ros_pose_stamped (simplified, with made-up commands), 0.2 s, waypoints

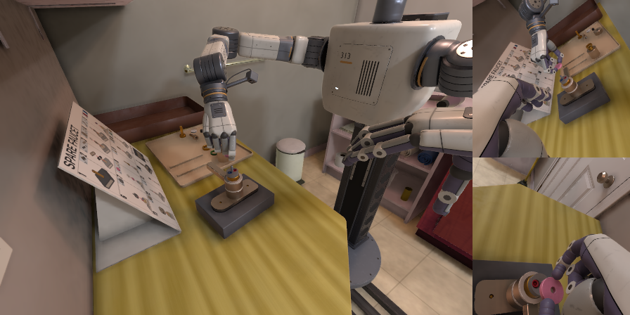R 568 -19 1017, -3 2 -100, 38 93 1, 14, tips 18 27 106, 17 67 108, 7 45 62, -10 43 56, -22 42 51. L 480 310 1117, 8 -30 -95, -24 92 -31, 96, tips 15 12 123, 21 -106 124, 4 -106 125, -13 -107 122, -28 -104 102. Base. Camera 781 407 1314, -40 -74 -54, -86 51 -6
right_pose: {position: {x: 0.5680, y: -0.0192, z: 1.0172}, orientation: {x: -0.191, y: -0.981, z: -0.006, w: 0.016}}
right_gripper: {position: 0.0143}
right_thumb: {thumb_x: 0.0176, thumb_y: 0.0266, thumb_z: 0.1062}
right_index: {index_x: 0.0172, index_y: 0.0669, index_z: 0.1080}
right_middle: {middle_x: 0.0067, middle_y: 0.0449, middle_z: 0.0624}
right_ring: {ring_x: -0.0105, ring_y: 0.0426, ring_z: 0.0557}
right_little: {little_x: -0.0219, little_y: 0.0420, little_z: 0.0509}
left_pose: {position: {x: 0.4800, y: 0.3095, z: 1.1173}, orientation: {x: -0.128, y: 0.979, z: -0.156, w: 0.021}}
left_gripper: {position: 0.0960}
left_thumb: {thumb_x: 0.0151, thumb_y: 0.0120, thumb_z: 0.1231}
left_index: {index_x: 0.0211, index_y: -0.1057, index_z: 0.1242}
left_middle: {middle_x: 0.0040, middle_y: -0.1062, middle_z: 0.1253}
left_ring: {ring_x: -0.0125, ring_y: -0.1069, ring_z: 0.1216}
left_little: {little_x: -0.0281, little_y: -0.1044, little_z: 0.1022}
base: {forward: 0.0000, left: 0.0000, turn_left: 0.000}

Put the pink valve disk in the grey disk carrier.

right_pose: {position: {x: 0.5749, y: 0.0003, z: 1.0032}, orientation: {x: -0.186, y: -0.982, z: -0.006, w: 0.014}}
right_gripper: {position: 0.0000}
right_thumb: {thumb_x: 0.0170, thumb_y: 0.0318, thumb_z: 0.1039}
right_index: {index_x: 0.0183, index_y: 0.0599, index_z: 0.1052}
right_middle: {middle_x: 0.0067, middle_y: 0.0449, middle_z: 0.0623}
right_ring: {ring_x: -0.0107, ring_y: 0.0429, ring_z: 0.0554}
right_little: {little_x: -0.0214, little_y: 0.0419, little_z: 0.0509}
left_pose: {position: {x: 0.4800, y: 0.3096, z: 1.1175}, orientation: {x: -0.128, y: 0.979, z: -0.157, w: 0.021}}
